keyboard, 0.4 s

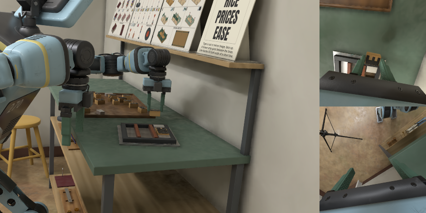R -202 292 904, 0 100 0, 5 0 100, 110. L 8 330 1446, 1 100 1, 99 -1 11, 41. Base. Camera 410, 2 22 98, 100 -8 0

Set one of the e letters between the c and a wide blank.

L> d20 f10 s78 q2 x10
